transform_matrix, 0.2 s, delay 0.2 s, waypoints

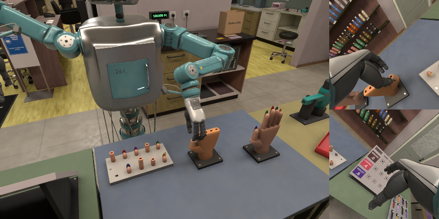R 375 -425 1157, 0 0 -100, 100 0 0, 96, tips 15 -12 123, 21 106 124, 4 106 125. L 566 130 953, 1 0 -100, -100 -2 -1, 28, tips 15 -24 124, 22 -67 125, 4 -67 125. Base. Camera 1043 -162 1431, -78 30 -56, 36 93 -1
right matrix: -0.001 1.000 0.000 0.375 1.000 0.001 -0.001 -0.425 -0.001 0.000 -1.000 1.157; gripper: 0.096; thumb: 0.015 -0.012 0.123; index: 0.021 0.106 0.124; middle: 0.004 0.106 0.125
left matrix: 0.018 -1.000 0.010 0.566 -1.000 -0.018 -0.005 0.130 0.005 -0.010 -1.000 0.953; gripper: 0.028; thumb: 0.015 -0.024 0.124; index: 0.022 -0.067 0.125; middle: 0.004 -0.067 0.125
base: 0.000 0.000 0.000

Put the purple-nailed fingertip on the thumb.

right matrix: -0.001 1.000 0.000 0.375 1.000 0.001 0.000 -0.426 0.000 0.000 -1.000 1.157
left matrix: 0.017 -1.000 0.008 0.525 -1.000 -0.017 -0.003 0.056 0.003 -0.008 -1.000 0.968; gripper: 0.029; thumb: 0.015 -0.025 0.124; index: 0.022 -0.069 0.125; middle: 0.004 -0.068 0.125
base: -0.001 0.001 0.000
